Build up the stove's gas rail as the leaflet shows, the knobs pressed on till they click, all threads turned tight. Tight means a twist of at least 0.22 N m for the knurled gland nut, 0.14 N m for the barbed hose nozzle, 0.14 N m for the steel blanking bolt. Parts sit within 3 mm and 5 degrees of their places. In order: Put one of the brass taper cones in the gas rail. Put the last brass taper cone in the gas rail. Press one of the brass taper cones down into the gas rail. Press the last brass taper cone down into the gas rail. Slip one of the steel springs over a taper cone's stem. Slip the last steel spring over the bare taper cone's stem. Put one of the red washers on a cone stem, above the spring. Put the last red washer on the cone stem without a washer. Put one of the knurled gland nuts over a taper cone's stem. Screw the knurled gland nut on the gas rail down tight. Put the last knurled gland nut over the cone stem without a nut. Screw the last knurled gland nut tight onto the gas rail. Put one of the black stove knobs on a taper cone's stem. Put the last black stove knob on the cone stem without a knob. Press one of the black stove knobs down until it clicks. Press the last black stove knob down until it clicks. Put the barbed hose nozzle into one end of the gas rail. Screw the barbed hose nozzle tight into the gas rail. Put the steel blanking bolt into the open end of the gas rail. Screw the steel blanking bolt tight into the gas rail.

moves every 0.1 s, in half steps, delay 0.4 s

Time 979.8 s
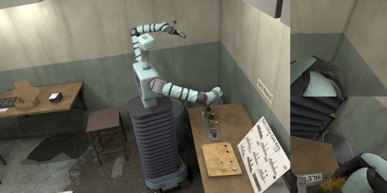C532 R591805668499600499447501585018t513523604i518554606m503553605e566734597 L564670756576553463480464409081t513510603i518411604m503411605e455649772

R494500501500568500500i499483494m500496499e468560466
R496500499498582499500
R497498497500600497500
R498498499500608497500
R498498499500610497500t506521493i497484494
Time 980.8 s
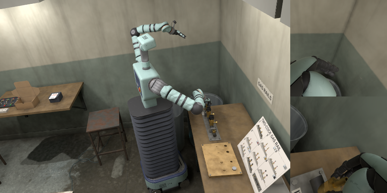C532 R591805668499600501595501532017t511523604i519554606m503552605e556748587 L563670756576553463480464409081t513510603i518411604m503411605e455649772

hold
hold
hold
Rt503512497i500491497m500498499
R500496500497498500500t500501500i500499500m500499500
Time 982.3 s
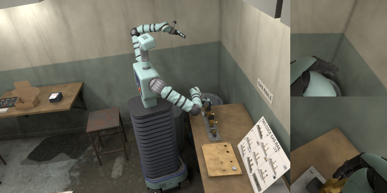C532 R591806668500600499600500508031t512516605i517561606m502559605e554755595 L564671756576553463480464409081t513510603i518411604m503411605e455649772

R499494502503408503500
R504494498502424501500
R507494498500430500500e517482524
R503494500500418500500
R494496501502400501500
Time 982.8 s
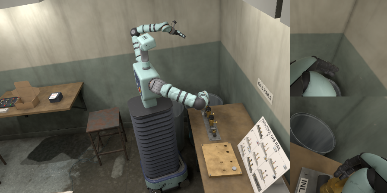C532 R590806668500600499546501589036t513515605i517563605m504563605e560734583 L564670756576553463480464409081t513510603i518411604m503411605e455649772

R493496502503394503500
R495496503502392501500
R496496502500392500500
R496496502500392500500
R496496502498392499500
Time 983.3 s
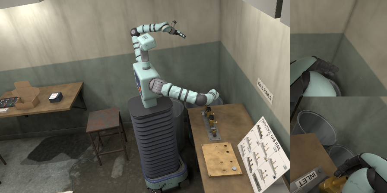C532 R591806668500600499468501595035t513515605i517563605m504563605e564732590 L564670756576553463480464409081t513510603i518411604m503411605e455649772

R496496499497392497500
R497496497497392497500e501490597
R497496497498392499500
R500496497497392497500
R500498497497392497500
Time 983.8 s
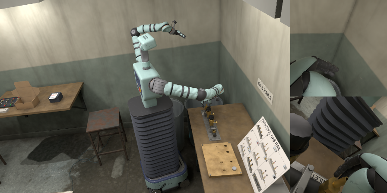C532 R591806668500600501402499522035t512515605i517563605m504563605e568737614 L564671756576553463480464409081t513510603i518411604m503411605e455649772

R500498497497392497500e498494519
R500498497500392497500
R498496496500394497500
R498496496498396499500
R500498497498414499500
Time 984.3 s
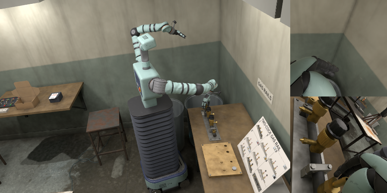C532 R591806668499600501430500428035t512515605i517563605m504563605e567736632 L564671756576553463480464409081t513510603i518411604m503411605e455649772

R498498499500438500500
R500498497500466500500
hold
R498498499
hold
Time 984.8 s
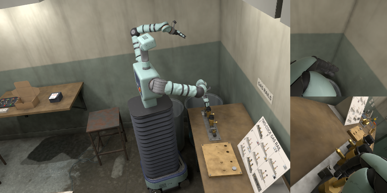C532 R591805668500600500515500401035t512515605i517563605m504563605e567738626 L564670756576553463480464409081t513510603i518411604m503411605e455649772

Rt500503500i500498500m500498500
Rt500506500i500496500m500495500
Ri500496500m500495500
Rt500505500i500496500m500495500
Rt500505500i500496500m500495500
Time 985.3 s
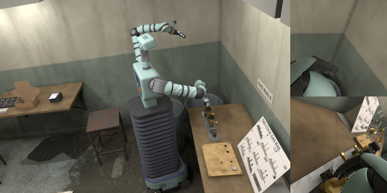C532 R591805668500600499524499403035t512515605i517563605m504563605e567739624 L564671756576553463480464409081t513510603i518411604m503411605e455649772

Rt500505500i500496500m500495500
Rt500500499i500496500m500495500
Rt500504499i500499500m500499499
Rt501512496i500494498m500496498
Rt502521494i500490497m500494497
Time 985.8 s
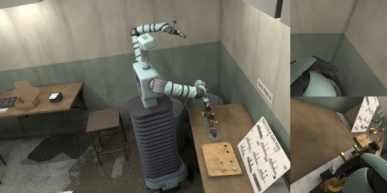C532 R591805668500600499524500403023t513521605i517557605m504557605e567739624 L564671756576553463480464409081t513510603i518411604m503411605e455649772

R498496499500502500500t502523492i500488496m500493497
R498496499500520500500
R500498497501544498500i499488496
R500498497501572498500
R498496496500596500500t504521493i499488496
R497496497500606500500
R497498497500608500500
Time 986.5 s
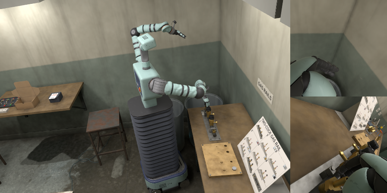C532 R591806668500600499518499402019t512524604i518556605m503554605e567738625 L564671756576553463480464409081t513510603i518411604m503411605e455649772

R497496497501608498500
R497496497501608498500
R497498497502608501500
R496498499502608501500
R496498499500608500500
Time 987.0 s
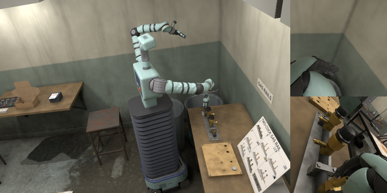C532 R591806668500600499436499423018t511524604i518555605m503554604e567735633 L564671757576553463480464409081t513510603i518411604m503411605e455649772

R497496500500608500500t505521493m501495499
R497498500501608498500
R498498499501608498500
R498498499503606500500
R498498499503606500500
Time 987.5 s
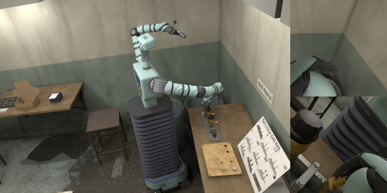C532 R591806668500600499401500515018t511524604i518555605m503554604e568736619 L564671756576553463480464409081t513510603i518411604m503411605e455650772

R498498499501606498500
R498498499500604497500
R497498500501594498500
R495498503503580500500i498486496e488502477
R495498503502578501500e465560474
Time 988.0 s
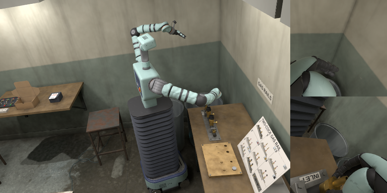C532 R591806668500600499461501592018t513524604i519556605m504554605e564736593 L564670756576553463480464409081t513510603i518411604m503411605e455650772

R496498502502590501500
R497498500501602498500
R499498502500608497500
R499498502500610497500
R499498502498610499500
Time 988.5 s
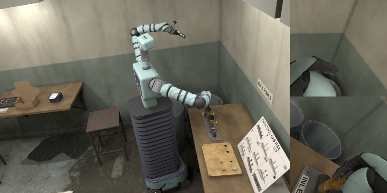C532 R591806668499600499545501589018t512524604i518555605m504553605e559735583 L564671756576553463480464409081t513510603i518411604m503411605e455649772

R500498500500606500500
R500498500498586499500
R500498500498562499500e478544565
R500498500497532500500
R500498500497510500500
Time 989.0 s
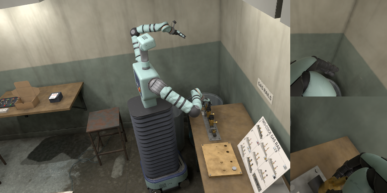C532 R591806668500600500599500510018t513524604i517555605m504553605e551757592 L563670756576553463480464409081t513510603i518411604m503411605e455649772

hold
hold
Rt505517495i500491497m500497499
R501496498500498500500t502506499i500497499m500499500
R501496498500496500500t500499500i500501500m500501500
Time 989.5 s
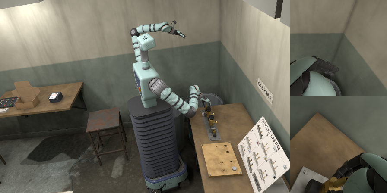C532 R591806668500600500593500462018t511524604i517555605m503553605e546767605 L563670756576553463480464409081t513510603i518411604m503411605e455649772

R500498500499490502500t500499500m500502500
R500498500499472502500t500499500i500502500m500502500
R498498499499450502500t500499500i500503500m500503500
R498498499499424502500t501495499i500506500m500506500
R498498499499402502500t501493499i500506500m500508500e528426417
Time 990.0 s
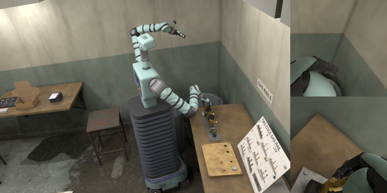C532 R591806668501600500593499464021t511521605i518556605m503554605e547767605 L564670756576553463480464409081t513510603i518411604m503411605e455649772

R497496497502392501500t501494499i500504500m500506500
R497496497502390501500t501498500
R497496497500388503500
R497496500500390503500e539406487
R500494500502404501500t500501500e545406511
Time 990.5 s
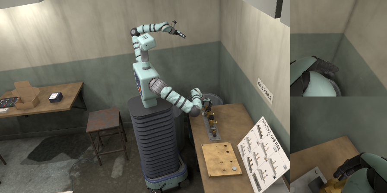C532 R591806668500600499596500528034t512516604i518562605m503562605e552755591 L564671756576553463480464409081t513510603i518411604m503411605e455649772

R504494498501418498500
R504496498500420500500e517488524
R500494500500408500500
R493494502503396503500
R496494502503392503500
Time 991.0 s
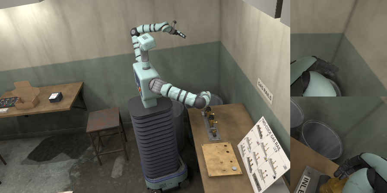C532 R591806668500600499531501595036t513515604i518563605m503564605e561732584 L564671756576553463480464409081t513510603i518411604m503411605e455649772

R496496502502390501500
R496496502500390500500
R496498502498392499500
R497496500497392497500e514490609
R497496497497392497500
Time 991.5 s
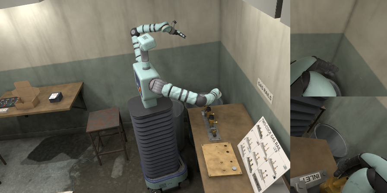C532 R591806668500600501443499582035t513515604i518563605m503564605e564736595 L564670756576553463480464409081t513510603i518411604m503411605e455650772

R497496497497390497500
R497498497497390497500
R500496497497392497500
R500496497497392497500
R498496496498390499500
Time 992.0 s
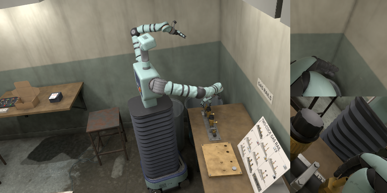C532 R591806668500600501400500493035t513515604i518563605m503564605e568737621 L564671756576553463480464409081t513510603i518411604m503411605e455649772

R499498494498392499500e500502490
R501498496500394497500
R500496497500400497500
R498496499498420499500
R498498499500446500500
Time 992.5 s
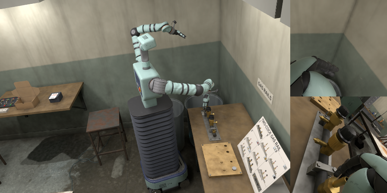C532 R590806668499600501455500411035t513515604i518563605m503564605e566737631 L564671757576553463480464409081t513510603i518411604m503411605e455649772

R498498499500474500500
hold
hold
Rt500504500i500497500m500496500
Rt500505500i500496500m500495500
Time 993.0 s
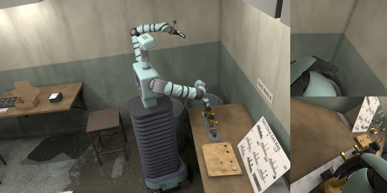C532 R591806668500600500527500404035t513515604i518563605m503564605e566741623 L564670756576553463480464409081t513510603i518411604m503411605e455649772

Rm500495500
Rt500504500i500496500m500495500
Rt500503500i500496500m500495500
Rt500503500i500496500m500495500
Rt500503500i500496500m500497500
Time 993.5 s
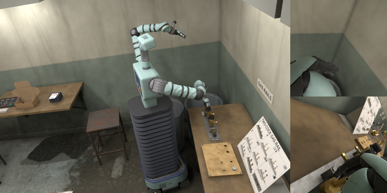C532 R591806668500600500527500404029t513518604i518560605m503560605e566741623 L564671756576553463480464409081t513510603i518411604m503411605e455649772

Rt500501500i500499500m500499500
Rt501509498i500495499m501497499
Rt502517495i500490497m501494497
R498498499500506500500t502521493i499487495m501492496
R498498499500526500500t501515496i499490497m500494498
R500498497500552500500t501514496m500494498
R498498499500580500500
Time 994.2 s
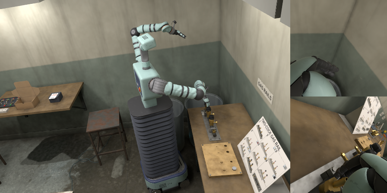C532 R591806668500600500527500404021t513522604i518556605m503555606e566741623 L564670756576553463480464409081t513510603i518411604m503411605e455649772

R498498499500600500500t502515496
R498498499501608498500t503517495i500489497m500494498
R498498499501608498500t503519494i500488496m500493498
R498498499500606500500t503520493i499486495
R498498499500606500500
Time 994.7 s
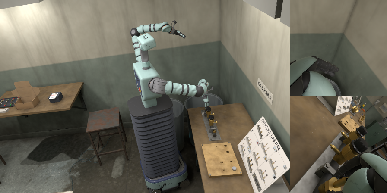C532 R591806668500600499479499402019t512523604i517555605m503554605e567738629 L564671756576553463480464409081t513510603i518411604m503411605e455649772

R498498499500608500500
R498498499503608500500t503517494i499488496m501495498
R498498499501606498500t503515496i500489497m501496499
R498498499500606500500t502514496i500490497
R498498499500608500500t502517495i499488497m500496498e491502397
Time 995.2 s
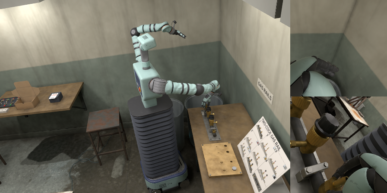C532 R591806668500600499405500468017t512524604i518555605m503553605e567736631 L564671756576553463480464409081t513510603i518411604m503411605e455649772

R498498499501608498500t503519494i499487496m500495498
R498498499501606498500t503521493i499486496
R498498499501606498500e478484415
R498500499501608498500i499486495
R498500499501604498500t503520493
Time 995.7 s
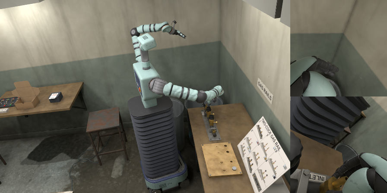C532 R591806668500600499424501565018t513523604i518555605m503552605e567737607 L564671756576553463480464409081t513510603i518411604m503411605e455649772

R497500500501592498500e497466472
R494500501503580500500e480520474
R496500502502582501500e462572474
R497500500500596500500
R497498500500608497500
